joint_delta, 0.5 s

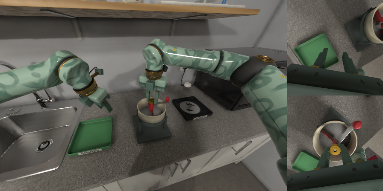R joints 111 34 -91 95 -117 117 63, 491 -153 197, 0 0 -100, -65 -76 0, 29. L joints 104 30 -84 103 -121 98 2, 500 64 191, 23 -21 -95, -67 -74 0, 43. Torso joints 339. Base. Head -15 35. Camera 151 -23 481, 79 -20 -58, -25 -97 0

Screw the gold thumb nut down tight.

R488500518500485513646471 L500501500500500500500500 B500500500
